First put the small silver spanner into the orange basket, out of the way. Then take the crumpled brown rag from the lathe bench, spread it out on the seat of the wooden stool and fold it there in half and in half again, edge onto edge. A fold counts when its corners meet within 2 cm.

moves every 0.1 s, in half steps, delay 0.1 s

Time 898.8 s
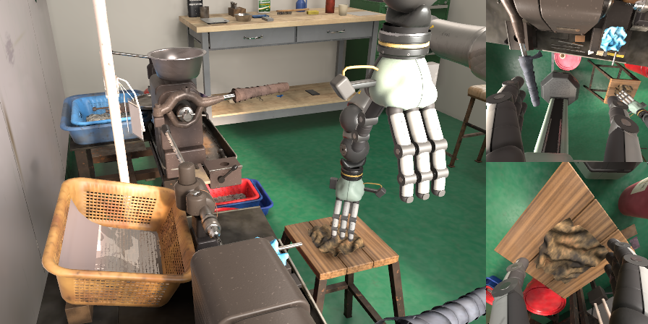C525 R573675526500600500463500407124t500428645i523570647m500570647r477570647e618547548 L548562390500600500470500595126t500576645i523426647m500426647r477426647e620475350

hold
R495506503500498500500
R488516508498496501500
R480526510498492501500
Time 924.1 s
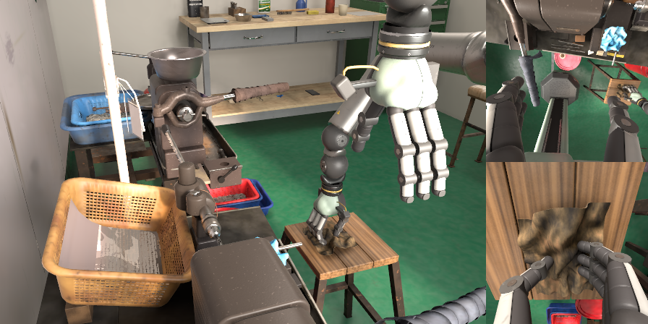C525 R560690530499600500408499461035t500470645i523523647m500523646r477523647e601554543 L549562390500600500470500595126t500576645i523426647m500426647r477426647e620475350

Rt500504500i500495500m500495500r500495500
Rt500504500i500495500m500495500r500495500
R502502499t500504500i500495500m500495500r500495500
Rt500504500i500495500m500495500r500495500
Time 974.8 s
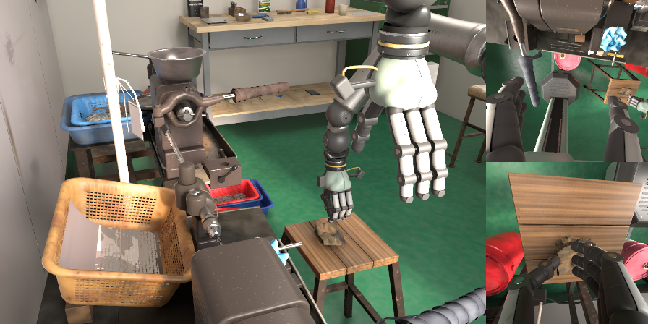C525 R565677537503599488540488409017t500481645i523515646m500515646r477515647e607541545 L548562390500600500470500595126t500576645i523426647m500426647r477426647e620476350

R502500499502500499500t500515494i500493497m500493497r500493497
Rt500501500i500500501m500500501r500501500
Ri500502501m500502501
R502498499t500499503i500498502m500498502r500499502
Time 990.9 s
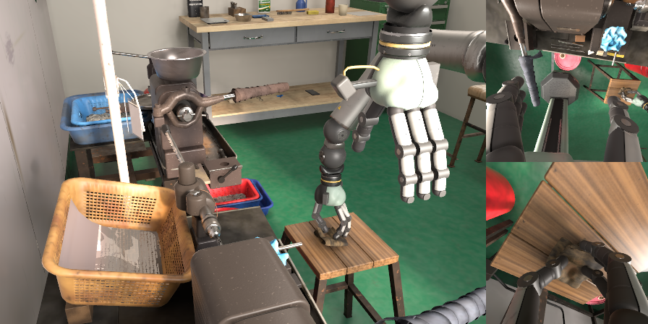C525 R562689536499599485590495457042t500492644i523528649m500552647r477530647e602552544 L549562390500600500470500595126t500576645i523426647m500426647r477426647e620476350

hold
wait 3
R497500499
R499490498
R508484495500500504500i500495500
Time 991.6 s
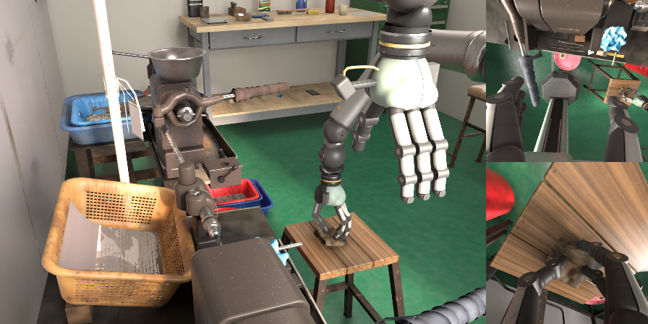C525 R561688536499599485590495457042t500492644i523523649m500552647r477530647e603551544 L548562390500600500470500595126t500576645i523426647m500426647r477426647e620476350

R518480491502500503500i500497500
R523482488503500505500
R526486488
R523490488500500504500
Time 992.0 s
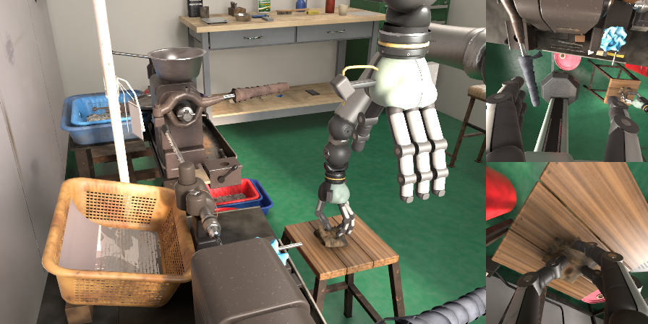C525 R564686535496599487590498457042t500492644i523520649m500552647r477530647e604546544 L548561390500600500470500595126t500576645i523426647m500426647r477426647e620475350

R518494491
R511496495501500502500
hold
hold
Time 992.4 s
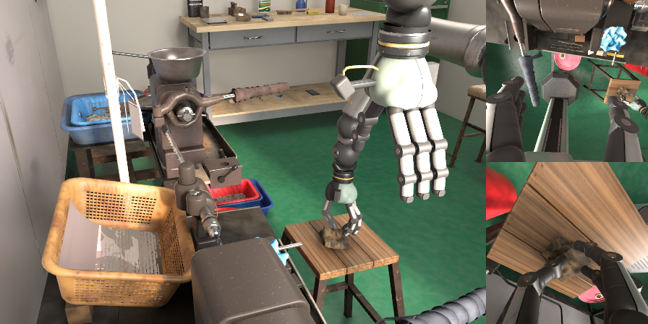C525 R568684533494599487590500457042t500492644i523519649m500552647r477530647e605543545 L548562390500600500470500595126t500576645i523426647m500426647r477426647e620476350

hold
Rt500486501i500485495m500502500r500496500
Rt500485501
Rt500484501i500485494
Rt500483501i500490495
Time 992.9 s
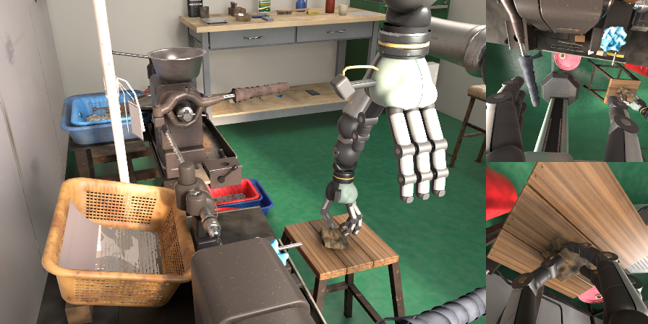C525 R568684533494599487590500457053t500482645i523508645m500553647r477527647e605543545 L548562390500600500470500595126t500576645i523426647m500426647r477426647e620476350

Rt500482500i500493496
Rt500482500i500496497
hold
Rt500493499
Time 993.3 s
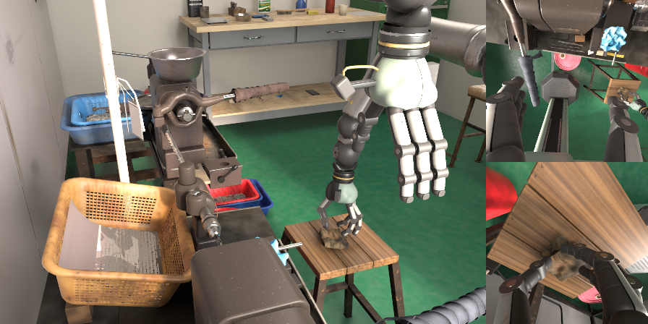C525 R568684533494599487590500457073t500462646i523499641m500554647r477526647e605543545 L548562390500600500470500595126t500576645i523426647m500426647r477426647e620476350

hold
hold
Rt500499500
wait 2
R502492499
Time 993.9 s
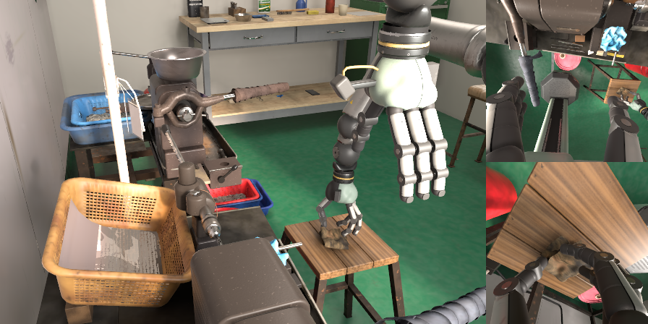C525 R568684533494599487590500457077t500459645i523499640m500554647r477526647e605543545 L548562390500600500470500595126t500576645i523426647m500426647r477426647e620476350

R502484496
R505482492502504499500
R509486485506510498500
R510490482506510498500
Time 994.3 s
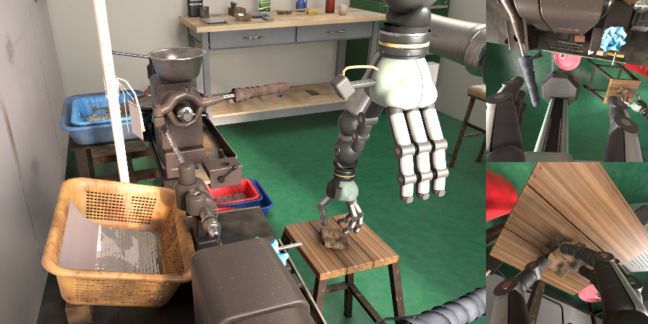C525 R569682531495599489588500453077t500459645i523499640m500554647r477526647e606540545 L548562390500600500470500595126t500576645i523426647m500426647r477426647e620476350

R508494486503508498500
R506496491
R504498495502502499500
R502498499
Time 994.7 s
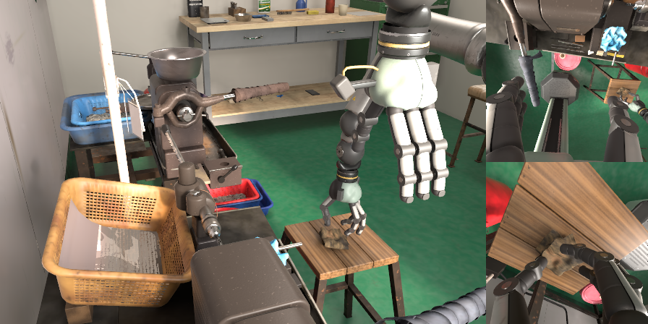C525 R570681529495600492587500450077t500459645i523499640m500554647r477526647e606540545 L548562390500600500470500595126t500576645i523426647m500426647r477426647e620476350

hold
Rt500502500i500503503m500502500r500499500
Ri500507505m500505500r500491500
Rm500505500r500485496
Rt500501500i500506504r500485495
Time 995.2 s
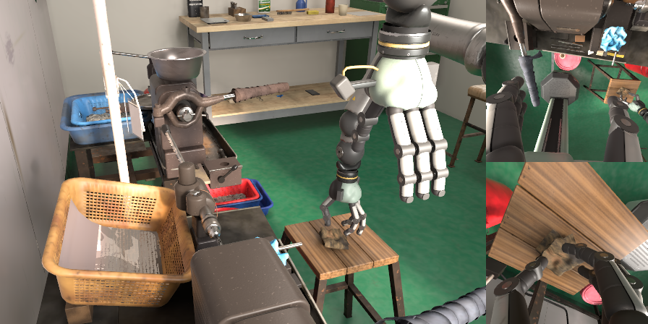C525 R570681529496600492587500450079t500460645i523503644m500556647r477522647e606540545 L548562390500600500470500595126t500576645i523426647m500426647r477426647e620476350

Rr500485495
Rr500488496
Rr500489496
Rr500490496
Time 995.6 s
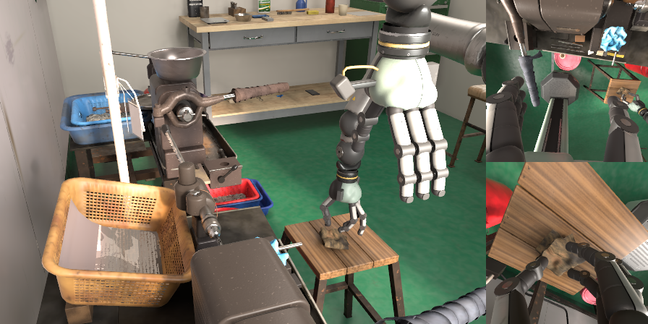C525 R570681529496600492587500450080t500460645i523507647m500559647r477503640e606540545 L548562390500600500470500595126t500576645i523426647m500426647r477426647e620476350

hold
hold
R502506499r500498499
R502516499
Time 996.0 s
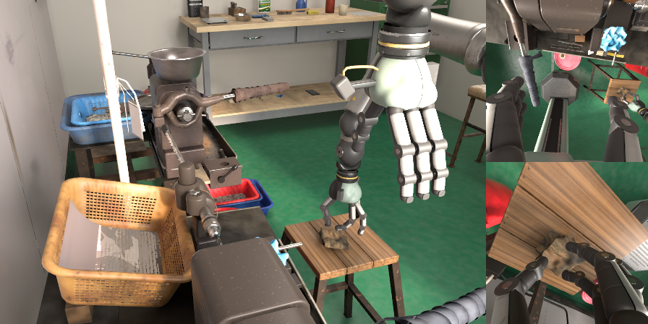C525 R570681529496600492587500450080t500460645i523507647m500559647r477497638e606540545 L548562390500600500470500595126t500576645i523426647m500426647r477426647e620476350

R502520496
R501520497499500503500
R502516499
R502512499
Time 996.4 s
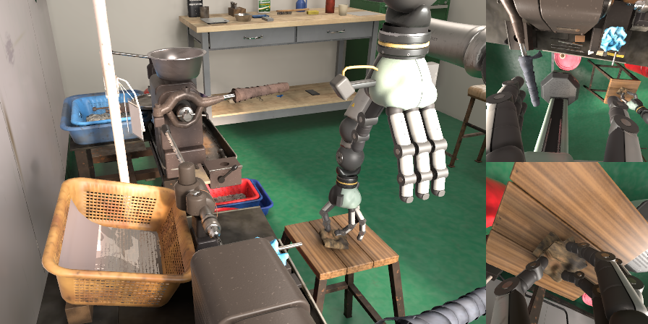C525 R570686529495599491587500450080t500460645i523507647m500559647r477497638e605545545 L548562390500600500470500595126t500576645i523426647m500426647r477426647e620476350

R500510500
R500508500
R502508499
R502508499
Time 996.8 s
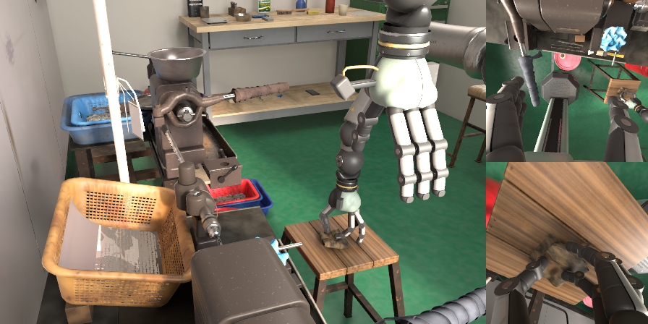C525 R570689529495599491587500450080t500460645i523507647m500559647r477497638e604547544 L548562390500600500470500595126t500576645i523426647m500426647r477426647e620476350

R502504499
Ri500501500
hold
Ri500502501
Ri500503501
R502502499i500504502
hold
Ri500505503
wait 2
Rt500515500i500506503
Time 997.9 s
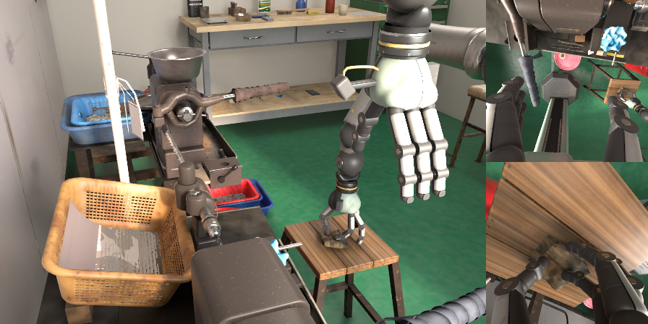C525 R569689529495600492587501450080t500460645i523508647m500559647r477497638e604548544 L548562390500600500470500595126t500576645i523426647m500426647r477426647e620476350

hold
Ri500507503
R503504498
hold
